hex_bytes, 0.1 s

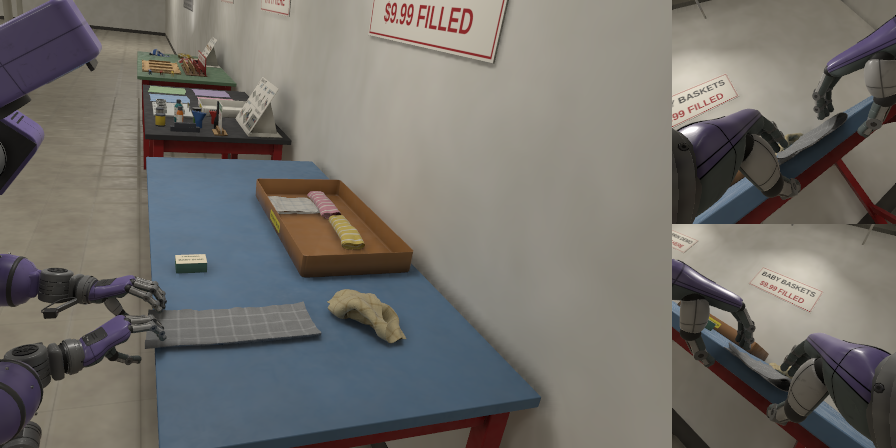R -312 688 926, 60 61 52, 47 -79 40, 54, tips 15 12 124, 21 81 125, 4 81 125, -13 82 122. L -341 692 1037, 78 62 -4, -62 79 2, 52, tips 15 -14 124, 21 -80 125, 4 -81 125, -12 -81 121. Base. Camera 694, 5 37 93, 99 -12 0

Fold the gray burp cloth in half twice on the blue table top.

8058018007F17F37F871080080080080080080080080080080080080080280680181180A80273C800800800800800800800800800800800800800800800
